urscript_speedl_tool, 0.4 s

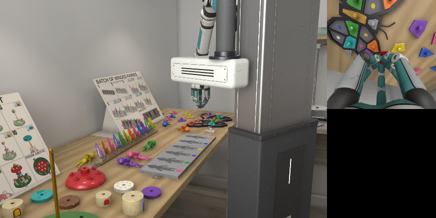R 202 332 1650, 0 100 -1, -54 1 84, 7, tips 0 -13 145, 11 -4 145, 6 9 145, -7 9 145, -11 -4 145. Base. Camera 407, 0 21 98, 100 2 0

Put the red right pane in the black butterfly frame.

speedl(in_tool([-0.088, 0.029, 0.080, 0.00, 0.01, -0.10]), a=5)
rq_move(255)
set_thumb([0.000, 0.000, 0.000])
set_index([0.000, 0.000, 0.000])
set_middle([0.000, 0.000, 0.000])
set_ring([0.000, 0.000, 0.000])
set_little([0.000, 0.000, 0.000])
set_base([0.000, 0.000, 0.000])
